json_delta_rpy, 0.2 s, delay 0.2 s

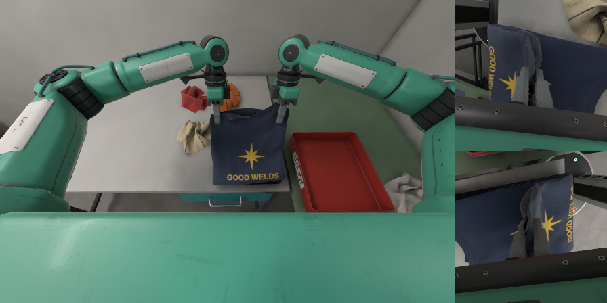R 537 -183 1015, -32 0 -95, -95 -2 32, 7. L 537 36 1013, -33 -1 -94, 94 1 -33, 7. Base. Head 0 58. Camera 125 -1 1456, 53 0 -85, 0 -100 0

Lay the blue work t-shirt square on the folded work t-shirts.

{"right": {"position": {"x": 12.7, "y": 0.5, "z": -13.1}, "rotation": {"roll": 0.0, "pitch": 1.3, "yaw": 0.0}, "grip": 0.06}, "left": {"position": {"x": 11.7, "y": 0.1, "z": -14.0}, "rotation": {"roll": 0.0, "pitch": 1.3, "yaw": 0.0}, "grip": 0.04}}
